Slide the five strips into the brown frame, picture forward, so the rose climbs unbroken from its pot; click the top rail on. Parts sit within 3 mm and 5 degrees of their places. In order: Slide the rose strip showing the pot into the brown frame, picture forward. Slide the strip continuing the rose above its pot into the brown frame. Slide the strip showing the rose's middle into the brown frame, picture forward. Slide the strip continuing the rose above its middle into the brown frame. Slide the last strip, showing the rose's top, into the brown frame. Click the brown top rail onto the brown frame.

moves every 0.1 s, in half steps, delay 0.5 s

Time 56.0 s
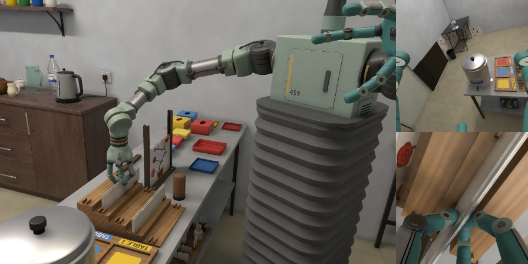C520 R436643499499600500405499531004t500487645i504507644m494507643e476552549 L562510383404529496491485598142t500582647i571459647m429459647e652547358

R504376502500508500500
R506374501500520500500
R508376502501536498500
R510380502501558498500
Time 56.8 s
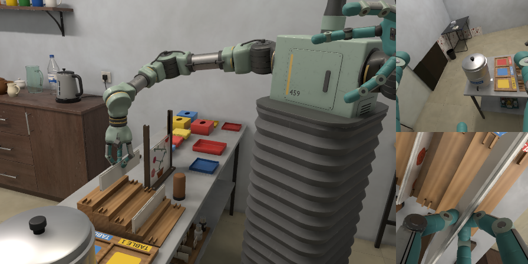C520 R436620499499600500407499536004t500488645i504507644m495507643e475540556 L562510383404529496491485598142t500582647i571459647m429459647e652547358

R516410508503600499500
R517416515503600499500
R522424524502600501500
R525438536502598501500
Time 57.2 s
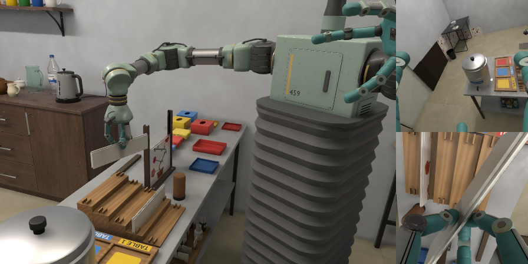C520 R437602499500600501429499571004t500488645i504507644m495507643e476534558 L562510383404529496491485598142t500582647i571459647m429459647e652547358

R528450548502594501500
R530464563504590502500
R532476574504588502500
R537488588504588502500
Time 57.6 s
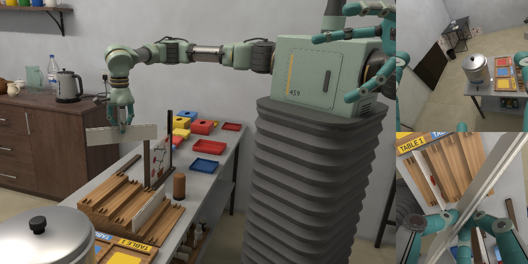C520 R440589500500600502476498597004t500488645i504507644m495507643e477530561 L562510383404529496491485598142t500582647i571459647m429459647e652547358

R540496600502590501500
R544500609502592501500
R544502613504592502500
R546502614503594503500
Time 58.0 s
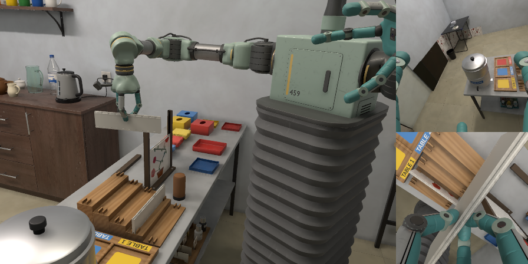C520 R444581508501600503527497596004t500488645i504507644m494507643e480528568 L562510383404529496491485598142t500582647i571459647m429459647e652547358

R544502613503594503500
R545502611503594503500
R545502611504592502500
R544502604504588502500
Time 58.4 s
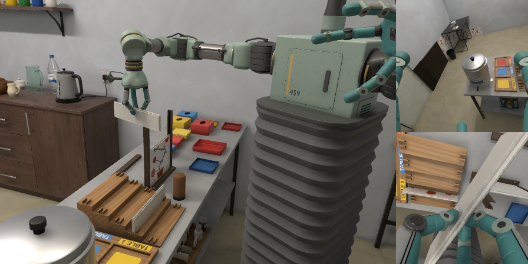C520 R449581524501600503569497572004t500488645i504507644m494507643e489529582 L562510383404529496491485598142t500582647i571459647m429459647e652547358

R541502596504580502500e571500555
R535502582503568503500e561504544
R529502566501556503500e550506534
R520500547502540501500e536504523
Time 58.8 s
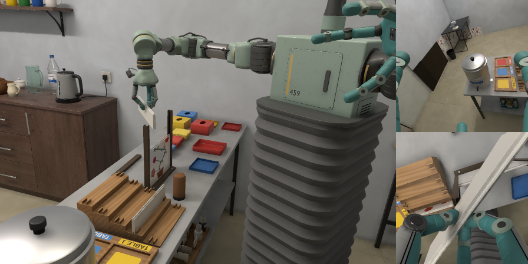C520 R456582542501600504596497529004t500488645i504507644m494507643e501528595 L562510383404529496491485598142t500582647i571459647m429459647e652547358

R515498534502528501500e522504515
R510498520502518501500
R508498512
R506498507500506500500
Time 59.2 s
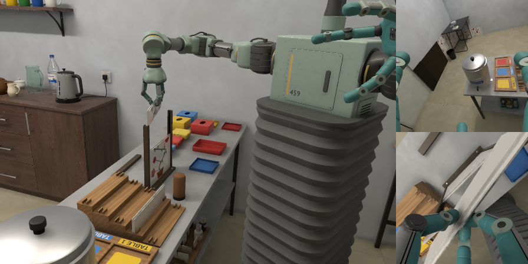C520 R462583557502600505599499486004t500488645i504507644m495507643e512528603 L562510383404529496491485598142t500582647i571459647m429459647e652547357

hold
hold
hold
hold
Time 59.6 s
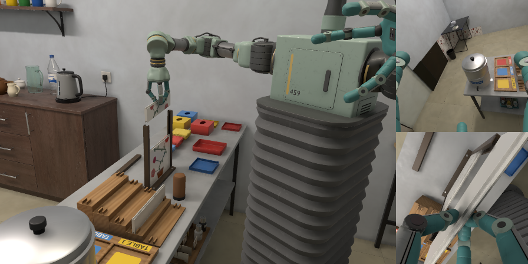C520 R464583562502600505596499471004t500488645i504507644m494507643e516528605 L562510383404529496491485598142t500582647i571459647m429459647e652547358

R504506502499498502500
R503514503499496502500
R503524503
R503526503
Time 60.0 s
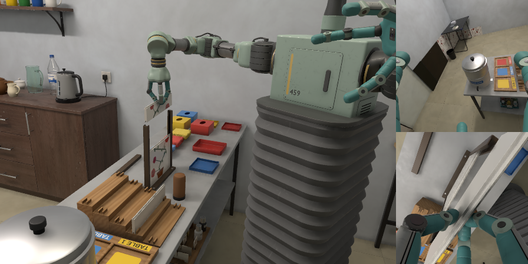C520 R464583563503600505595499469004t500488645i504507644m494507643e516528606 L562510383404529496491485598142t500582647i571459647m429459647e652547358

R503520499
R500512496
R499506493
R499504493497500501500
R502504496495500502500
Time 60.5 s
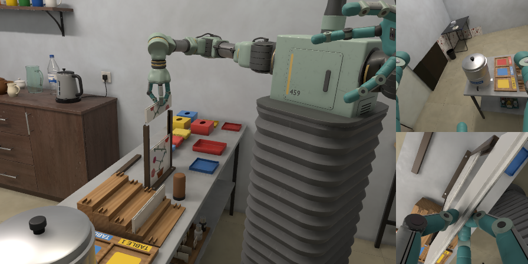C520 R464586563502600505595500470004t500488645i504507644m494507643e517529606 L562510383404529496491485598142t500582647i571459647m429459647e652547358

R504506502492500503500
R505510503492500503500
R505516504
R505528504
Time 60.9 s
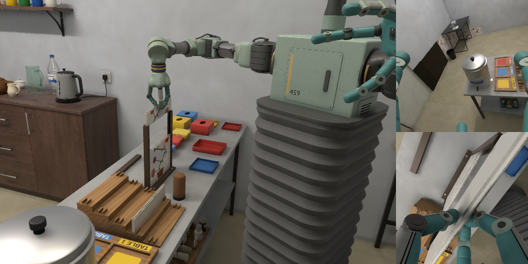C520 R464588562502600505596500470004t500488645i504507644m494507643e516529606 L562510383404529496491485598142t500582647i571459647m429459647e652547358

R505542504497500501500
R503562503
R504580502e495518496
R504592502e488520492
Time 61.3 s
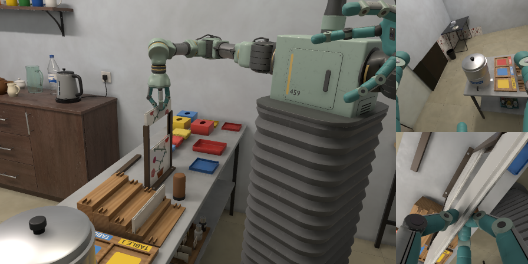C520 R464590563501600501595500470004t500488645i504507644m495507643e518530607 L562510383404529496491485598142t500582647i571459647m429459647e652547358

R504594502e486518491
R504582502
R504562500
R503544499
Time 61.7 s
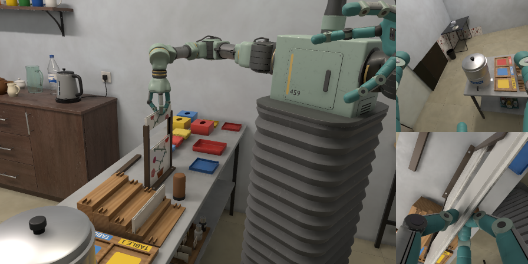C520 R464598563500600500596500470004t500488645i504507644m495507643e518532607 L562510383404529496491485598142t500582647i571459647m429459647e652547358

R503530499
R504518502
hold
hold
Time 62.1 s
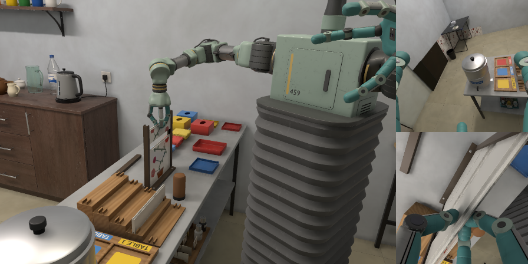C520 R464612563501600500596499470004t500488645i504507644m495507643e516534606 L562510383404529496491485598142t500582647i571459647m429459647e652547358

hold
R502500501
hold
Rt500528480i471479469m528480472
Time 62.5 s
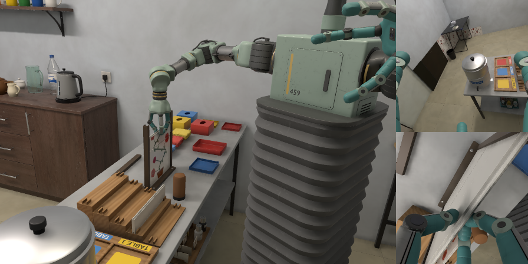C520 R464617563500600500596500470004t500488645i504507644m495507643e516534605 L562510383404529496491485598142t500582647i571459647m429459647e652547358

R502498501t500511495i488492492m511492493
R502496501t500499500i501500500m499500500
Rt500498500i501501500m499501500
Rt500497500i502501500m498501500
Rt500498499
hold
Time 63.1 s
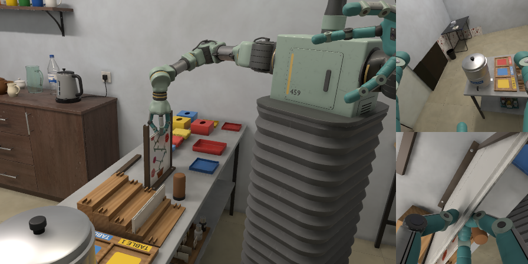C520 R464617563500600500596500470004t500488645i504507644m494507643e516534605 L562510383404529496491485598142t500582647i571459647m429459647e652547358

hold
Rt500501500i501500499
R503492499t500497501i507503500m496502501
R502472496t500491501i517506501m488505502
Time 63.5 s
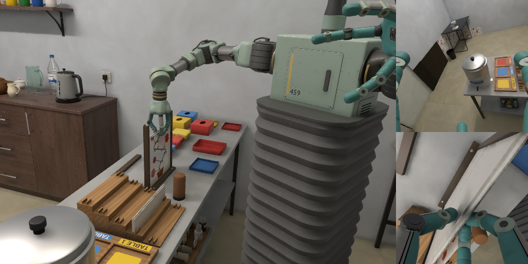C520 R464617563500600500596500470010t500484646i507509644m492509643e516534605 L562510383404529496491485598142t500582647i571459647m429459647e652547358

R503444495t500490501i516505502m487505502
R500408491t500492501i511503502m489503502e510490507
R499382488500498500500m493502502e508488506
R499380479500490500500m496501501e495488497
R498392471500480500500
R495416454500462500500
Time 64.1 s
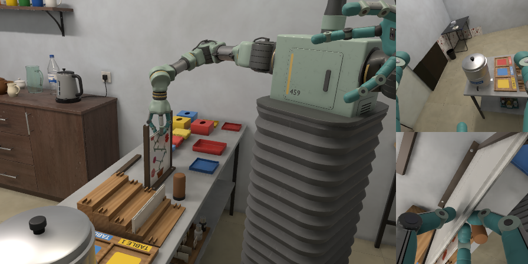C520 R464615563500600500596500470025t500478646i516512645m486511645e516534605 L562510383404529496491485598142t500582647i571459647m429459647e652547358

R493436439500446500500
R491458425500428500500
R491474414500416500500
R491488410500410500500
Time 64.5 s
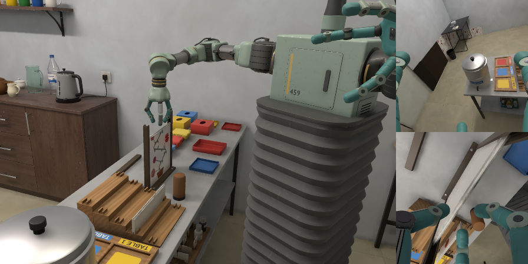C520 R463599561500600499596500473039t500473647i523514646m477514647e517532606 L562510383404529496491485598142t500582647i571459647m429459647e652547358

R493494411500408500500
R493496411500410500500
R492496413499410502500
R492498408499406502500
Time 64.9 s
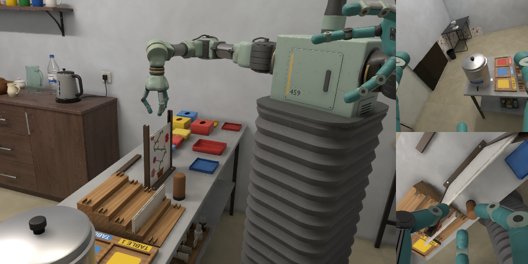C520 R462589551500600500600500503040t500472647i523514646m476514647e509529601 L562510383404529496491485598142t500582647i571459647m429459647e652547358

R491502405497402501500
R494510404500400500500
R495516407500400500500
R497526411500402500500e444502430 Le500502500
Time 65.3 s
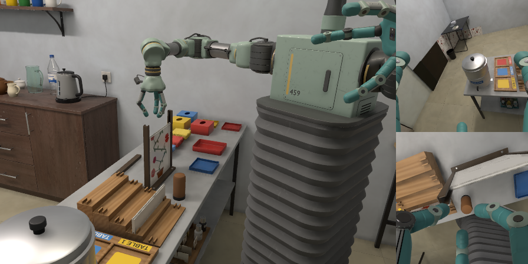C520 R460588537500600500587500550040t500472647i523514646m476514647e499529593 L562510383404529496491485598142t500582647i571459647m429459647e652547358

R499534416497404501500
R502544424497408501500
R503552431499414502500
R506564439500418500500
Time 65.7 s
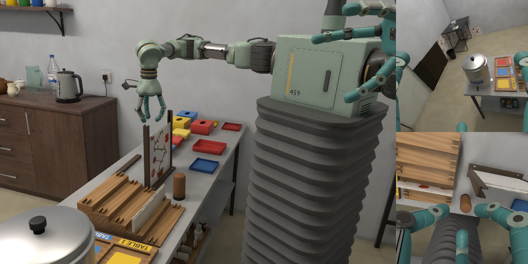C520 R459589522500600500549500587040t500472647i523514646m476514647e490530583 L562510383404529496491485598142t500582647i571459647m429459647e652547358

R509574442500422500500
R513590449500422500500
R515604449499420502500
R517616448497416501500
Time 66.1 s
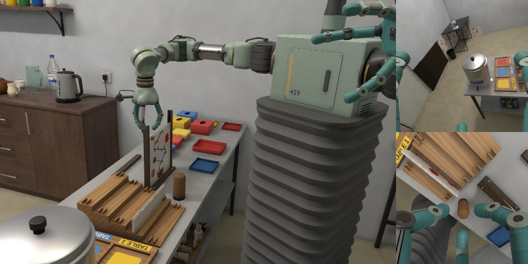C520 R458595508500600500499500600040t500472647i523514646m476514647e483531573 L562510383404529496491485598142t500582647i571459647m429459647e653547358

R519622449498414499500
R520618452498418499500
R518610456500424500500
R515592463499436502500
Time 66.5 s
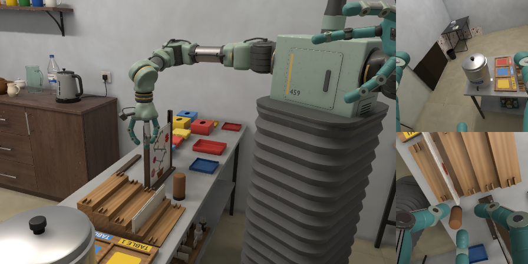C520 R459608499501600500457500590040t500472647i523514646m476514647e478535564 L562510383404529496491485598142t500582647i571459647m429459647e653547358

R513574468499448502500
R510554478497462501500
R509538486499472502500
R506522492500482500500
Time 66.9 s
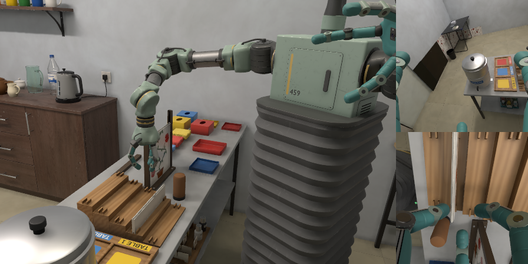C520 R462627491501600500421501562040t500472647i523514646m476514647e475543554 L562510383404529496491485598142t500582647i571459647m429459647e653547358

R504512495
R501506498500496500500
Re497496492
hold
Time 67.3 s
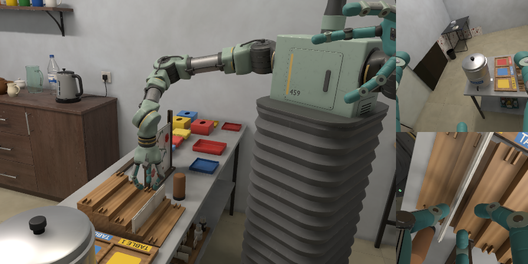C520 R463639486501600500407501537040t500472647i523514646m476514647e474548548 L562510383404529496491485598142t500582647i571459647m429459647e653547358

hold
hold
hold
R502516501t500504500i497498500m503498500
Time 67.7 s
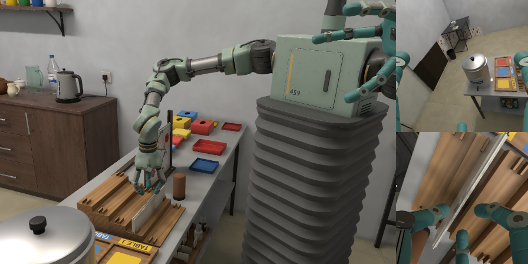C520 R464642485501600500405500531040t500472647i523514646m476514647e474549546 L562510383404529496491485598142t500582647i571459647m429459647e653547358

R502536501t500505500m504497500
R504548502499498502500t500505500
R504550502t500505500i497498500m504497500
R501546503t500505500i497498500m504498500
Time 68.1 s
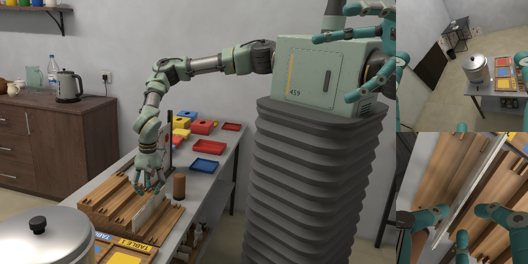C520 R464642485500600500405500531040t500472647i523514646m476514647e474548546 L562510383404529496491485598142t500582647i571459647m429459647e653547358

R502542501t500505500i497498500m504498500
R502528501t500505500i497498500m504498500
R502516501t500505500i497498500m504497500
Rt500505500i497498500m504497500
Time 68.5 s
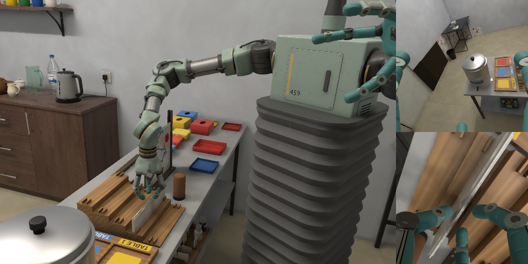C520 R464648485500600500405500531030t500478647i520512646m480511647e475552544 L562510383404529496491485598142t500582647i571459647m429459647e653547358

Rt500503500i496498500m504497500
Rt500499500m500500499
Ri496497500m499500499
Ri496497500
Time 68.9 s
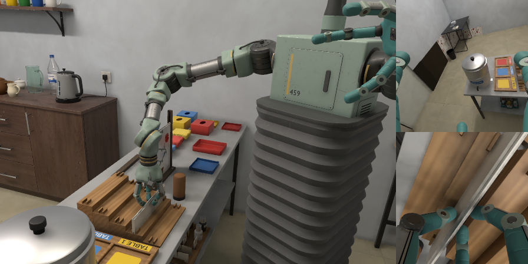C520 R464654485500600500405500531020t500484647i517510646m484509647e475555543 L562510383404529496491485598142t500582647i571459647m429459647e653547358

Ri496497500
Ri495497500
Ri495497499
Ri495496499
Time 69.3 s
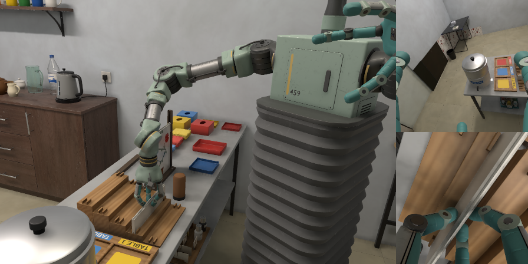C520 R464654485500600500405500530017t500484647i514509647m486509646e475555543 L562510383404529496491485598142t500582647i571459647m429459647e653547358

Ri494496499
R501498503i495496499
Rt500509496i490493494m508495496
Rt500525486i473483476m527485481
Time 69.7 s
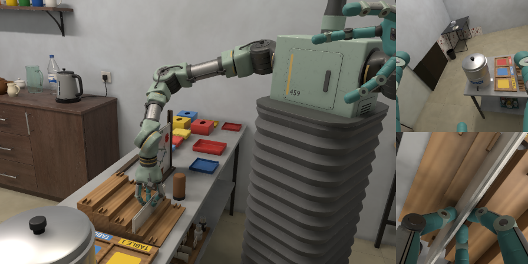C520 R464654485500600500405500530015t500483647i510507647m485509646e475555543 L562510383404529496491485598142t500582647i571459647m429459647e653547358

R501498503t500537473i462476455m539478462
R501498503t500539469i463474451m536478461
Rm535478461
Rt500537471
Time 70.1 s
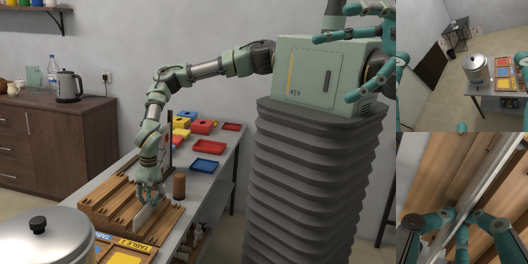C520 R464654485500600500405500530012t500483647i506506647m486508646e475555543 L562510383404529496491485598142t500582647i571459647m429459647e653547358

hold
R502492501
R502482501
R502460501
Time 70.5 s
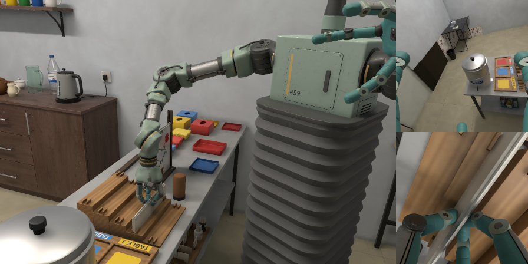C520 R464655485500600500405500530004t500487645i502506645m493506642e475555543 L562510383404529496491485598142t500582647i571459647m429459647e653547358

R501430503
R499398502500502500500
R501374503500506500500
R496362505501516498500
R491358509501530498500
